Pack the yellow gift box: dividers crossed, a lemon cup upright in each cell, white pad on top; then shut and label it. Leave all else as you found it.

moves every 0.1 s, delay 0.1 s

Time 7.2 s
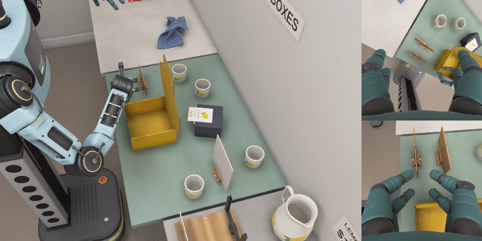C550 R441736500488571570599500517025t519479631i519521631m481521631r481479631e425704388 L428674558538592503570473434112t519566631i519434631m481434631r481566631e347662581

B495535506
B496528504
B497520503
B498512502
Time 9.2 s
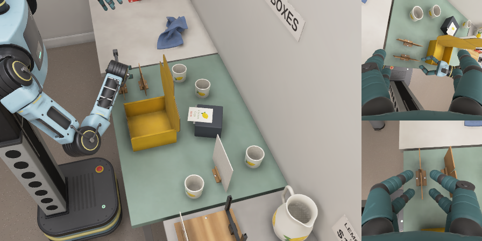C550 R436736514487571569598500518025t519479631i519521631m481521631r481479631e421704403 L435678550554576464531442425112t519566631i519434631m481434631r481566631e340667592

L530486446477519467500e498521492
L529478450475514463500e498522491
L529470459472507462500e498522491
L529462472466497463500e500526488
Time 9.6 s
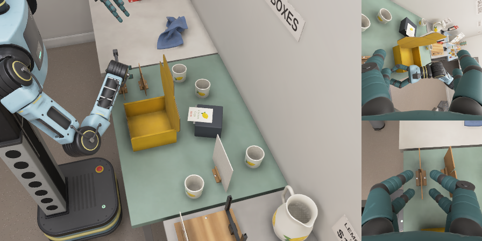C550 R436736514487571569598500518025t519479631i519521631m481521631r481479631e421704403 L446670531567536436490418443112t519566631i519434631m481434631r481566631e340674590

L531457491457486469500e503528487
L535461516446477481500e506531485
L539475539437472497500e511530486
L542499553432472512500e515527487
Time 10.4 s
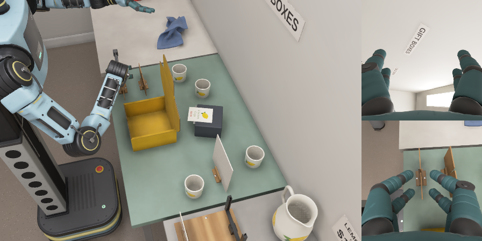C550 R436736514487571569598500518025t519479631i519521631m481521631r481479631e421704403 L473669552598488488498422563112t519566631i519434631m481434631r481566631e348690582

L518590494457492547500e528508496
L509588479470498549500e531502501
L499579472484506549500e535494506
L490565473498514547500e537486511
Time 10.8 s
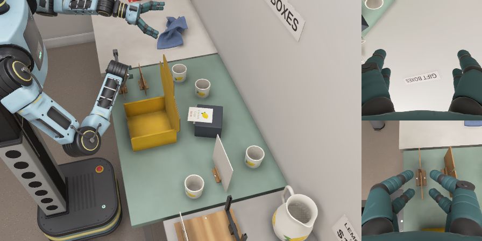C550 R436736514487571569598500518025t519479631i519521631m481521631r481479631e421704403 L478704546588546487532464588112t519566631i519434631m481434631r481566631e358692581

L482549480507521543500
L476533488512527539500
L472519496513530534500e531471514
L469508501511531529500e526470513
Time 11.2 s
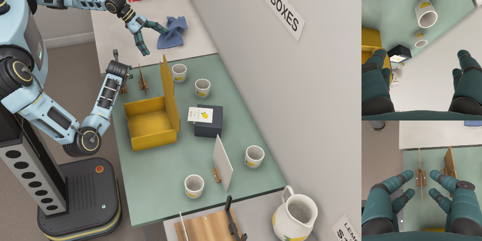C550 R436736514487571569598500518025t519479631i519521631m481521631r481479631e421704403 L470717542557578475566475571112t519566631i519434631m481434631r481566631e369685585

L469499504508530524500e521471511
L471493505504527520500e517475509
L474489505502523516500e513478507
L479489504500519513500e511483505
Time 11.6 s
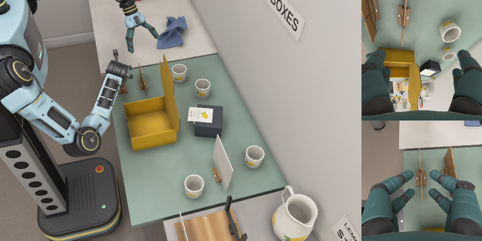C550 R436736514487571569598500518025t519479631i519521631m481521631r481479631e421705403 L459716543525591467590491543112t519566631i519434631m481434631r481566631e375675589

L483489504500515510500e508487503
L489491502499510506500e506492501
L493494501500506503500e504494501
Le503498500
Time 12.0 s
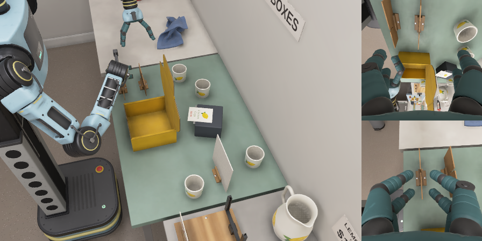C550 R436736514487571569598500518025t519479631i519521631m481521631r481479631e421704402 L454713545511593464596500529112t519566631i519434631m481434631r481566631e377672590

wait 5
L499499498
hold
hold
L499499498
hold
hold
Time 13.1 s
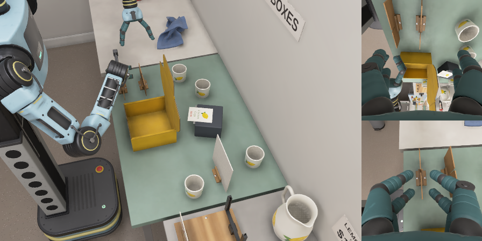C550 R436736514487571569598500518025t519479631i519521631m481521631r481479631e421705403 L454713545511593464596500529112t519566631i519434631m481434631r481566631e377671590

R499505498 L499509499t500489500i500511500m500511500r500489500
R499510497 L498521499t500488500i500512500m500512500r500488500
R498514496 L498537498t500489500i500511500m500511500r500489500
R498514496 L499547498t500489499i500510499m500510499r500490499
R498510497 L499551498500500500500t500489500i500511500m500511500r500489500
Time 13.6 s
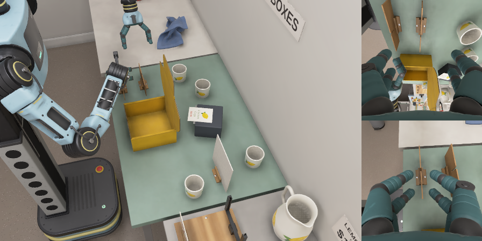C550 R436740513487571570598500518025t519479631i519521631m481521631r481479631e420705402 L454724544511593464596500529089t519552631i519447631m481447631r481553631e376675589

L499549499t500489500i500511500m500511500r500489500
L498539499t500488500i500512500m500512500r500488500
L498527499500500500500t500488500i500511500m500511500r500489500
L498514499t500488500i500511500m500511500r500489500
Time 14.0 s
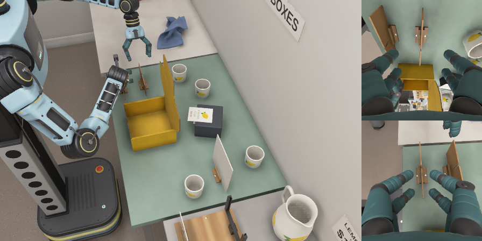C550 R435741513487571569598500518025t519479631i519521631m481521631r481479631e420705402 L454739544510593464596501529061t519537631i519460631m481460631r481540631e375679587

Lt500488500i500512500m500512500r500488500
Lt500488500i500512500m500512500r500488500
Lt500495500i500512500m500512500r500488500
Lt500495500i500506500m500506500r500494500
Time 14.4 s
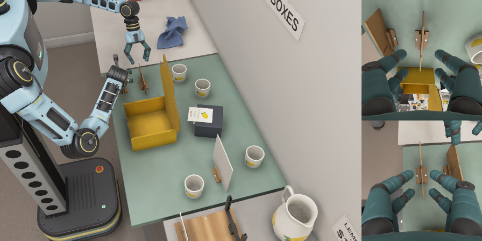C550 R435741513487571569598500518025t519479631i519521631m481521631r481479631e420705402 L454740544510593464596501529035t519524631i519473631m481473631r481527631e375680587

Lt500497500i500506500m500506500r500494500
Lt500495499i500505499m500505499r500495499
R500501499500499500500 L500501499t500499500i500502500m500502500r500498500
R501511499500497499500 L500511499500502499500i500501500m500501500r500498500
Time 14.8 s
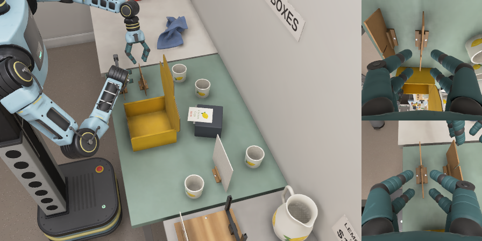C550 R435741513487571569598500519025t519479631i519521631m481521631r481479631e420705402 L454740544510593464596500529026t519521631i519478631m481478631r481522631e375680587

R502521500500495499500 L501521499500504499500t500501500
R502525500 L501525498501504499500
R502522500501497499500 L500522499i500501500m500501500
R500518499 L500519499
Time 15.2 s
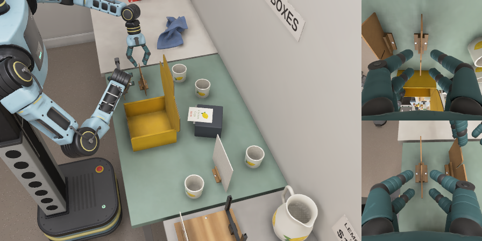C550 R436749513484571569597499523025t519479631i519521631m481521631r481479631e419706403 L454748544510593464597500525027t519521631i519478631m481478631r481521631e376683584

R499517498 L499516499
R499517498500500500500 L499516499
R499516498 L499516499
R499515499 L499516499
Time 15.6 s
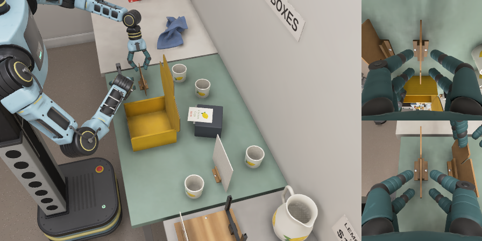C550 R436754513484571569597499524025t519479631i519521631m481521631r481479631e418707404 L455753544510593464597499525026t519521631i519479631m481479631r481521631e377685583

R499514499 L499514499500500500500
R499509499 L499509499
hold
hold
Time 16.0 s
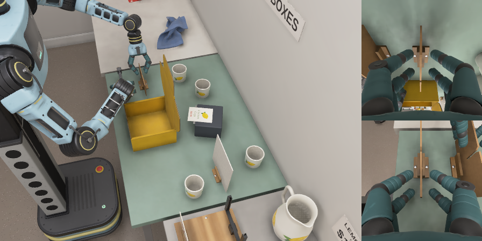C550 R436759513483570569597499524025t519479631i519521631m481521631r481479631e417707405 L454758544510593464597500525026t519521631i519479631m481479631r481521631e377686582

Rt500505500i500495500m500495500r500505500 Lt500496500i500505500m500505500r500495500
hold
Rt500505500i500495500m500495500r500505500 Lt500496500i500505500m500505500r500494500
Rt500505500i500495500m500495500r500505500 Lt500496500i500505500m500505500r500494500
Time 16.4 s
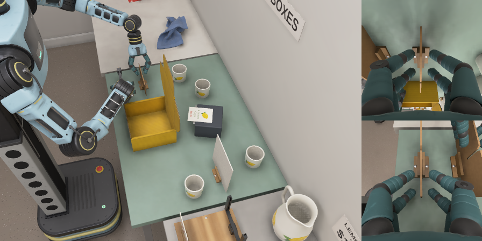C550 R436759513484571569597499524017t519484631i519517631m481517631r481483631e417707405 L454758544510593464597499525018t519518631i519483631m481483631r481516631e377686582

Rt500505500i500495500m500495500r500505500 Lt500496500i500505500m500505500r500494500
Rt500505500i500495500m500495500r500505500 Lt500496500i500505500m500505500r500494500
Rt500505500i500495500m500495500r500505500 Lt500496500i500505500m500505500r500494500
Rt500505500i500495500m500495500r500505500 Lt500496500i500505500m500505500r500494500
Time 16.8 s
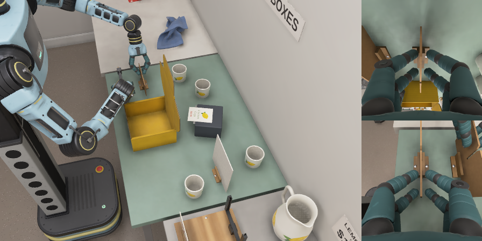C550 R436759513484571569597499524005t519490631i519511631m481511631r481489631e417707405 L454758544510593464597499525008t519513631i519489631m481489631r481510631e377686582

Rt500505500i500495500m500495500r500505500 Lt500496500i500505500m500505500r500494500
Rt500505500i500495500m500495500r500505500 Lt500496500i500505500m500505500
Rt500504498i500494497m500494497r500506497 Lt500496500i500501499m500500499r500499499
Rt500512493i500481489m500482490r500518490 Lt500496500i500500499m500500499
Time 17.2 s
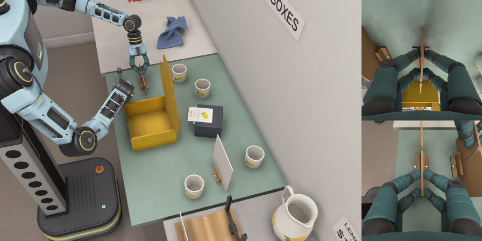C550 R436759513484571569597499524000t519493632i519509632m481508632r481492632e417707405 L454758544510593464597499525001t519509631i519492632m481491632r481507632e377686582

Rt500519488i500470480m500471481r500529481 Lt500497499i500508497m500508497r500491496
Rt500521486i500468477m500469478r500531478 Lt500490494i500521489m500522489r500479489
Rt500520488i500469479r500530479 Lt500483489i500532480m500532480r500469480
Rm500470479 Lt500480487i500534476m500534476r500466476
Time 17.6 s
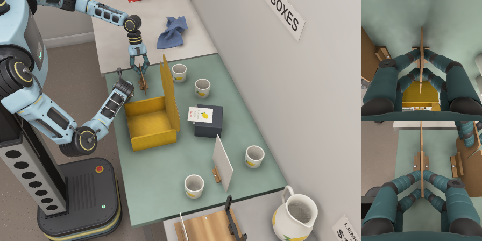C550 R436759513484571569597499524000t519494630i519507630m481506630r481494630e417707405 L454758544510593464597500525000t519507630i519493631m481493631r481506631e377686582

Lt500481488i500533477m500533477
Lt500481489i500532478
hold
hold
R500488499
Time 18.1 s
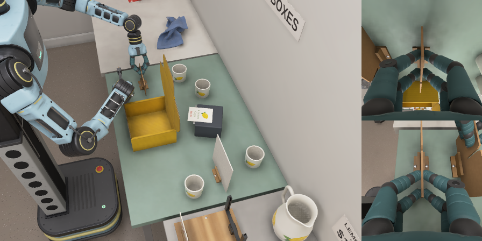C550 R436759513484571569597499524000t519494630i519507630m481506630r481494630e417707405 L454758544510593464597500525000t519506629i519494631m481493631r481506631e377686582

R500476499
R500468499500499498500
R499469499500499496500
R499476499500498492500
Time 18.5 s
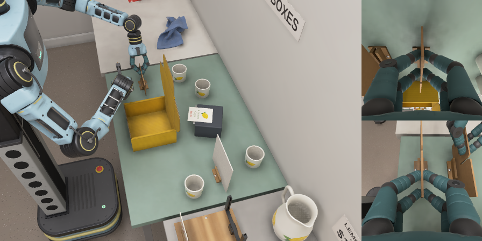C550 R436748513485571569597496525000t519494630i519507630m481506630r481494630e419706403 L454758544510593464597500525000t519506629i519494631m481493631r481506631e377686582

R499483498500496486500
R498487495500493475500
R497489493500491465500
R496488489500489457500
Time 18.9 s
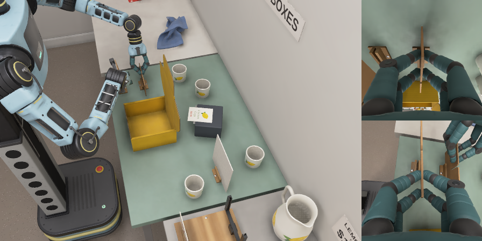C550 R436744512503574567588467533000t519494630i519507630m481506630r481494630e419705400 L454758544510593464597500525000t519506629i519494631m481493631r481506631e377686582

R495487486500488453500
R494485483500487450500e489499476
R494483481500487449500e487498474
R494480478500487448500
